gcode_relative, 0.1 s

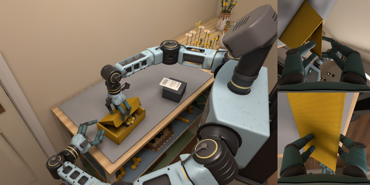R 489 26 131, -11 3 -99, -96 25 12, 57, tips 18 -34 131, 19 39 131, -19 40 131, -19 -33 131. L 538 146 131, -9 -99 -9, 68 -13 72, 40, tips 18 28 131, 19 -28 131, -19 -28 131, -19 27 131. Base. Camera 148 548 846, 30 -66 -69, -91 -42 0

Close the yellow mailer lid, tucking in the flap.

T1 G91 G1 X-1.6 Y0.1 Z-4.1 A-0.8 B-3.1 C0.0 S41.6
T1 M100 (index) 0.0 1.9 0.0
T1 M100 (middle) 0.0 1.0 0.0
